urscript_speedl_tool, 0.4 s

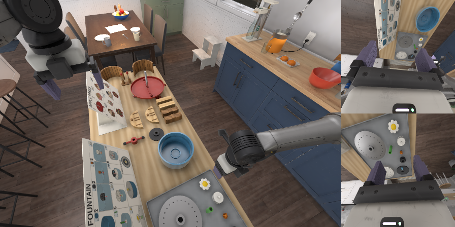R 205 538 181, 0 100 0, 92 0 38, 68. L -236 242 289, 0 100 0, 92 0 38, 94. Base. Camera 1700, 0 77 64, 100 0 0

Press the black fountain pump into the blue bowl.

speedl(in_tool([-0.031, 0.001, 0.235, 0.00, 0.00, 0.00]), a=5) # right
rq_move(71) # right
speedl(in_tool([0.000, 0.000, 0.000, 0.00, 0.00, 0.00]), a=5) # left
rq_move(0) # left
set_base([0.000, 0.000, 0.000])
